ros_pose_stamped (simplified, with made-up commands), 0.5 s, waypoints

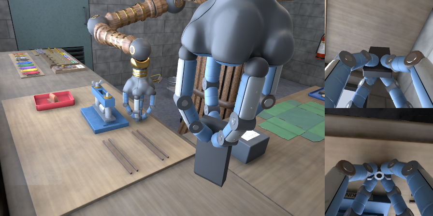R 522 113 891, 0 0 -100, 65 76 1, 17, tips 0 -18 179, 19 0 180, 0 19 180, -18 0 180. L 744 682 1193, 0 -1 -100, -88 47 0, 17, tips 0 18 178, 17 3 177, -4 -18 178, -19 -4 177. Base. Camera 990 857 1362, -56 -70 -44, -80 60 7
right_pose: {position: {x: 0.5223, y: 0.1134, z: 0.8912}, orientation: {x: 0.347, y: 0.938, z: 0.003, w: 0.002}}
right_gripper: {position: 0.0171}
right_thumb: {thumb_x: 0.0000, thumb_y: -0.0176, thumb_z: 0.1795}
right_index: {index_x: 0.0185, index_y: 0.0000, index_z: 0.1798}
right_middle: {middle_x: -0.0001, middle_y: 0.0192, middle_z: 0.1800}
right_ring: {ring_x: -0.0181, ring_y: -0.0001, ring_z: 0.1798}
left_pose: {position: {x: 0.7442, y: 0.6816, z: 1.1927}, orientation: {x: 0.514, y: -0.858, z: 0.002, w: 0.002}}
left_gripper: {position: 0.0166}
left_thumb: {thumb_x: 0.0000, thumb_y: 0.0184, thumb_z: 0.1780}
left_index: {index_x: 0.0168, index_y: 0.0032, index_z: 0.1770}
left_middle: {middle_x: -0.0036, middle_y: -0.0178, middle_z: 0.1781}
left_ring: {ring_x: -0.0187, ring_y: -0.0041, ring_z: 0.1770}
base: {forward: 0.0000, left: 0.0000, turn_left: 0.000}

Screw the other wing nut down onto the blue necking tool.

right_pose: {position: {x: 0.5237, y: 0.1126, z: 0.9062}, orientation: {x: 0.349, y: 0.937, z: 0.001, w: 0.001}}
right_gripper: {position: 0.0000}
right_thumb: {thumb_x: 0.0000, thumb_y: -0.0101, thumb_z: 0.1753}
right_index: {index_x: 0.0082, index_y: -0.0001, index_z: 0.1741}
right_middle: {middle_x: -0.0003, middle_y: 0.0069, middle_z: 0.1742}
right_ring: {ring_x: -0.0091, ring_y: -0.0001, ring_z: 0.1745}
left_pose: {position: {x: 0.7444, y: 0.6816, z: 1.1945}, orientation: {x: 0.514, y: -0.858, z: 0.002, w: 0.003}}
left_gripper: {position: 0.0019}
left_thumb: {thumb_x: -0.0030, thumb_y: 0.0024, thumb_z: 0.1690}
left_index: {index_x: 0.0015, index_y: -0.0106, index_z: 0.1679}
left_middle: {middle_x: 0.0113, middle_y: 0.0022, middle_z: 0.1660}
left_ring: {ring_x: -0.0017, ring_y: 0.0110, ring_z: 0.1661}
base: {forward: -0.0001, left: -0.0001, turn_left: 0.000}
